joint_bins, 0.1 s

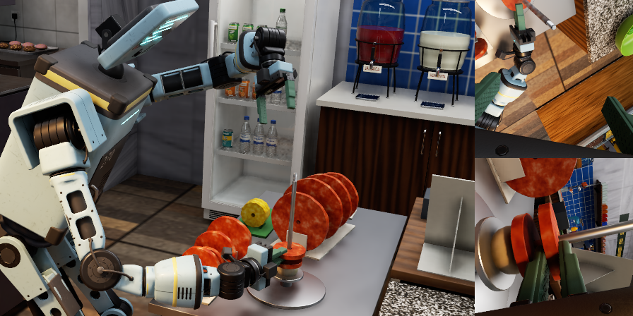R joints 46 22 -24 77 118 -40 -1, 609 -117 119, 55 83 0, 1 0 100, 12. L joints 129 14 -70 73 -78 81 -75, 565 -41 489, 18 -54 -82, 60 -60 53, 110. Torso joints 422. Base. Camera 641 -1656 869, -10 95 -30, 99 12 5

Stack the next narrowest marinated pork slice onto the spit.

128 128 128 128 128 128 128 0 128 128 128 128 128 128 128 255 128 128 128 128
